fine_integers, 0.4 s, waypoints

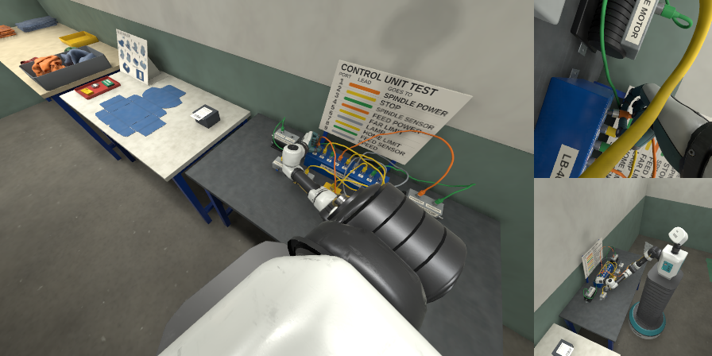R 361 -641 116, -46 -81 -35, 86 -50 3, 2, tips 16 35 106, 21 59 108, 7 45 63, -10 43 56, -22 42 51. Base. Head -39 55. Camera 47 -50 730, 44 -36 -82, -63 -77 0
36142,-64056,11646,19068,10743,-13003,201,1616,3472,10570,2105,5870,10775,672,4477,6289,-987,4315,5604,-2225,4201,5094,0,0,0,-6862,9592

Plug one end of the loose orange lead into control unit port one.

35993,-64031,11343,19087,10783,-13037,0,2062,5885,9055,2311,3716,9300,670,4522,6256,-1027,4407,5524,-2195,4196,5101,-18,8,-1,-6856,9592
